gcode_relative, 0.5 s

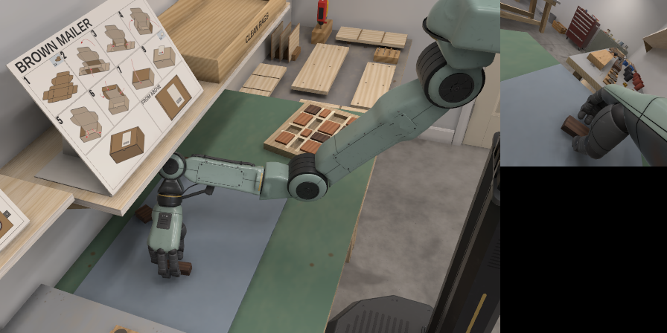R 635 303 41, 0 0 -100, -18 98 0, 36, tips 19 29 148, 31 84 150, 8 84 150, -13 48 79. Base. Camera 122 996 1050, 30 -71 -64, -93 -36 -3

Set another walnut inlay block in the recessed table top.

G91 G1 X0.2 Y0.4 Z-2.6 A0.0 B0.0 C0.0 S26.1
M100 (thumb) 0.1 4.9 0.0
M100 (index) 0.1 -3.4 0.1
M100 (middle) 0.0 -5.0 0.0
